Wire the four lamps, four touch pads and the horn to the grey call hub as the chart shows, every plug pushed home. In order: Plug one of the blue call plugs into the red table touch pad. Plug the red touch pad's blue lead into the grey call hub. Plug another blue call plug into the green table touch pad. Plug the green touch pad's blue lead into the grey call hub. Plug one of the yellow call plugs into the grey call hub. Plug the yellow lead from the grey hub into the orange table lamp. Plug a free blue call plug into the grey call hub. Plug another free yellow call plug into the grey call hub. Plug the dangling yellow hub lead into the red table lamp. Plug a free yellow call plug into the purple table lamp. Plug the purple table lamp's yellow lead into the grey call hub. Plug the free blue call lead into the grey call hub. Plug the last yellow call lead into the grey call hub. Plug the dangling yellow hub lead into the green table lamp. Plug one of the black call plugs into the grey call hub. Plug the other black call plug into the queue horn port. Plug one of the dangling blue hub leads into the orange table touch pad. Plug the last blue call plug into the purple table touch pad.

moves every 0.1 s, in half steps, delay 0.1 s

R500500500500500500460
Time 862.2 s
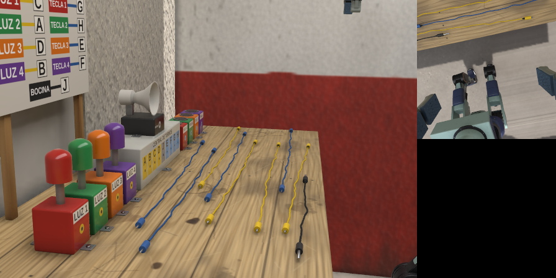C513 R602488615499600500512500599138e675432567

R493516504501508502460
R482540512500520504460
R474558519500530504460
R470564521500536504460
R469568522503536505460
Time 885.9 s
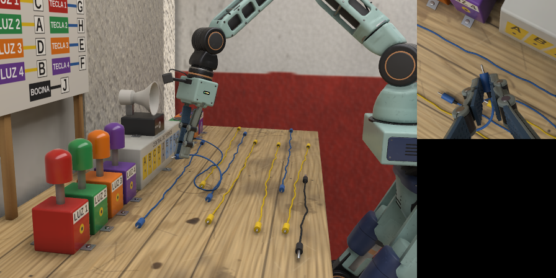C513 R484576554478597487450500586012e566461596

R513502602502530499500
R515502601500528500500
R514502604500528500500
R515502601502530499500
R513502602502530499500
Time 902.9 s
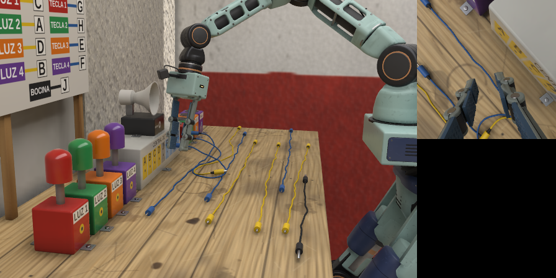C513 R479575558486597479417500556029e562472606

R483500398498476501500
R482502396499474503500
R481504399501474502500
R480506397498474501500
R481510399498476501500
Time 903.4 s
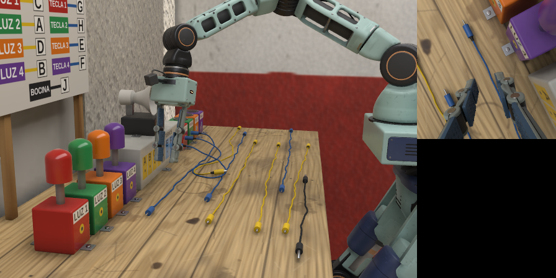C513 R474575531491597476406500535029e550479592

R483522407498476501500e460548444
R484530417500478500500e464552447
R488536436500484500500
R491532455499492503500
R496522477499496503500
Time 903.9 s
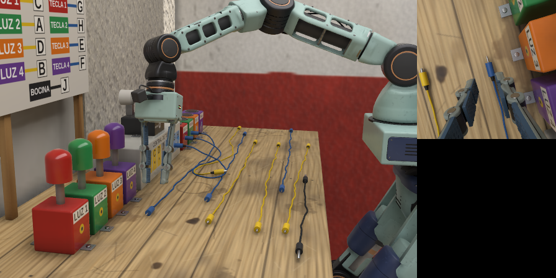C513 R471582512496597475402501519029e542490580

hold
R500500500
hold
R498504501
R493522499500502500500
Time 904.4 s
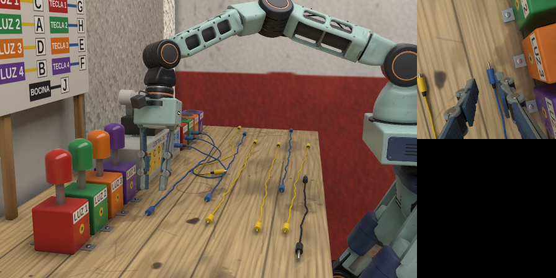C513 R470584510495597475402500518029e541492578

R488542500
R490548499500502500500
R493542499
R497534499
R500524500
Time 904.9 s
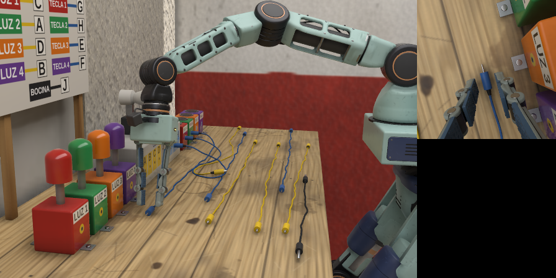C513 R468594510495597475402500519029e539498576

R500512500
R500504500
hold
R500500500500500500470
hold
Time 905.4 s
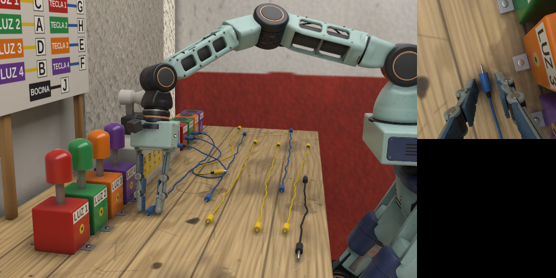C513 R468597510495597475402500519029e538499576

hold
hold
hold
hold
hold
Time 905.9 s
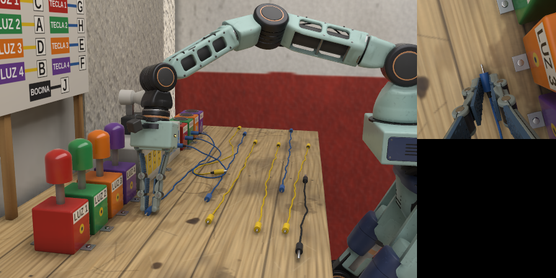C513 R468597510495597475402500519012e538499576

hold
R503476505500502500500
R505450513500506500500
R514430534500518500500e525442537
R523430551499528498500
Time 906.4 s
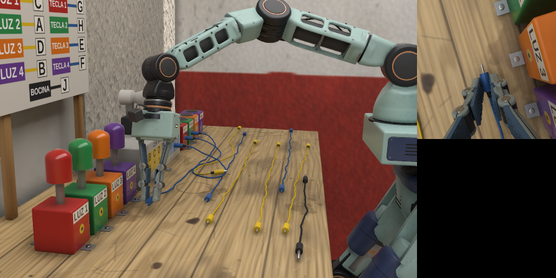C513 R469588513493597475403500526013e541492580

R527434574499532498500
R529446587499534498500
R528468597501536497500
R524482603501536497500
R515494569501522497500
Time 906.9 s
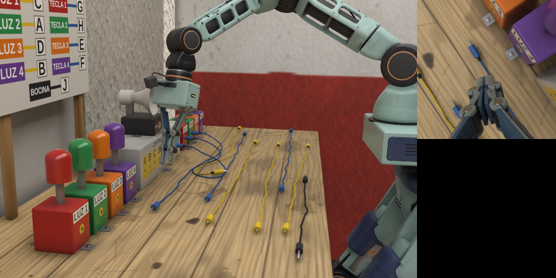C513 R477576537485597478417500555000e555472595

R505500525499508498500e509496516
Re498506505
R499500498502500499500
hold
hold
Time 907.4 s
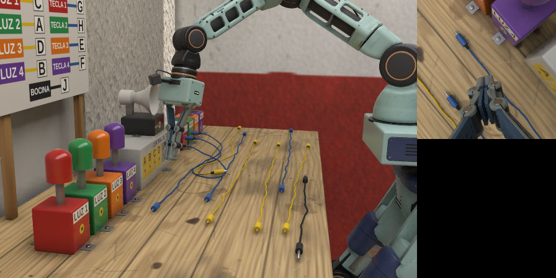C513 R477575540485597479419500559000e556472596

R498502496500498500530
R495508478500488500500
R489516458500476500500
R484520445500470500500
R483522441500468500500
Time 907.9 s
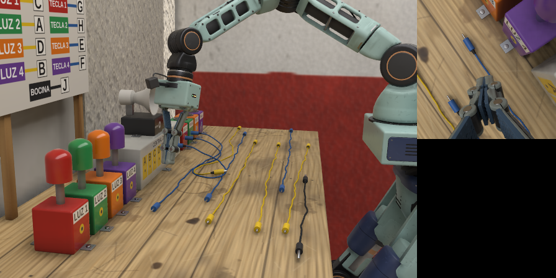C513 R476578534488597477413500549000e553475594

R485522440499466503500
R484520442499470503500
R486518449500478500500
R488516457500486500500
R494510476
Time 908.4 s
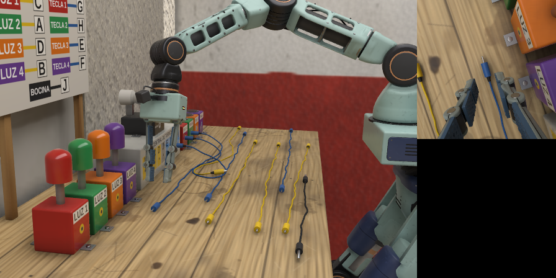C513 R471583519494597475403501524030e544487585

R498502492499498503500
hold
hold
R499522498
R497544495
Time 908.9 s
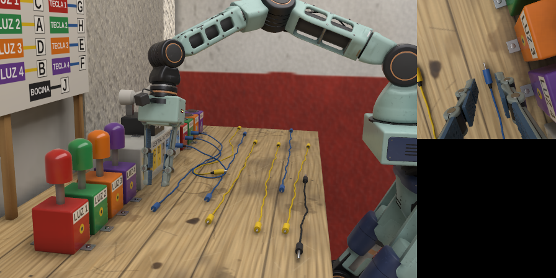C513 R471585517494597475403500523030e543489583

R497554495e486534496
R499546498500498500500e488532500
R500534500
R500524500500500500500
R500512500
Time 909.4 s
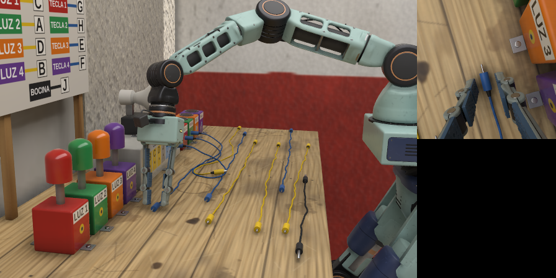C513 R471596516495597475402500522030e540496582

hold
hold
R500500500500500500470
hold
hold
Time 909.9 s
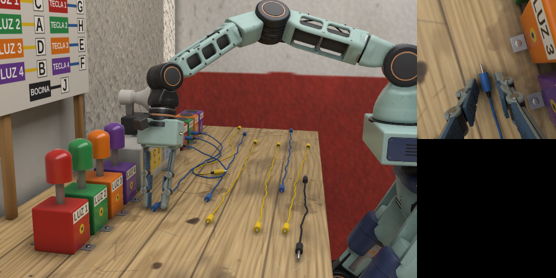C513 R471597516495597475402500522019e540496582

hold
hold
hold
hold
hold
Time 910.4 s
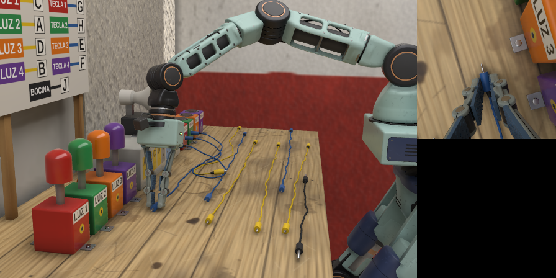C513 R471597516495597475402500522012e540496582

R502476504500502500500
R504452511500506500500
R510434531500516500500
R516432550500526500500
R521436568499532498500
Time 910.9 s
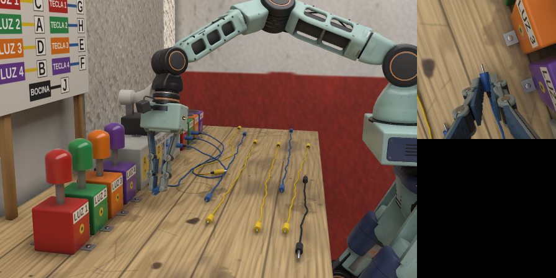C513 R472584522491596475406499533012e546485587

R525446582501534497500e551436552
R524464594501536497500
R522478599501536497500
R521490600499536498500
R520498603500536500500
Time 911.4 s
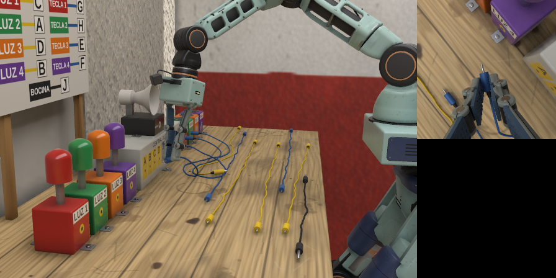C513 R479575547484596479422500562012e559470600

R521502605502536499500
R519502601501534497500e541478533
R518502600501534497500e540482531
R520502603502536499500
R519502601502536499500
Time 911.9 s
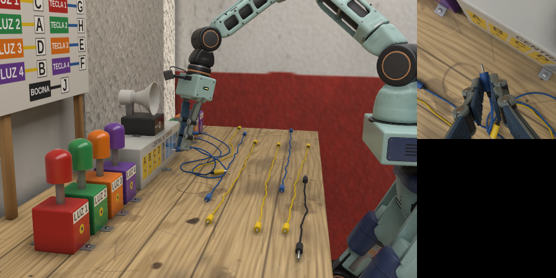C513 R484576575478597486447500585012e571463608

R518502600500534500500
R519504601500536500500
R519502601502536499500
R519500601502536499500
R517502602502536499500e525496521
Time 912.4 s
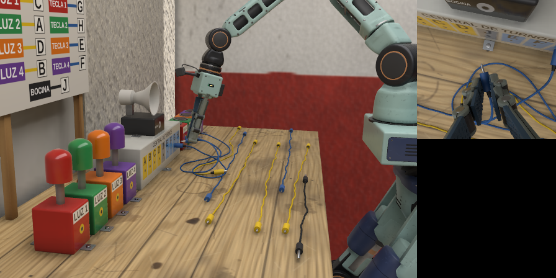C513 R489576603475597494478500598012e579459612

R518504604500536500500e522500524
R517504602500536500500e517502518
R515510601502536499500
R508522594502534499500
R494540565500524500500
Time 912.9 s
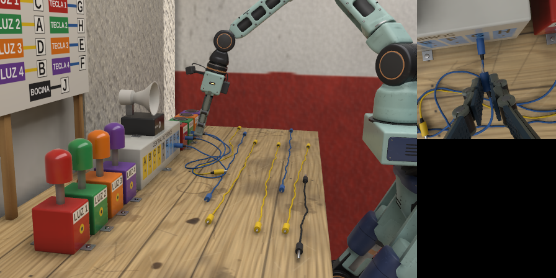C513 R494578628475597502508500600012e583460617

R480550534501514502500
R469540515503508501500
R469518506
R480506502
R494502501
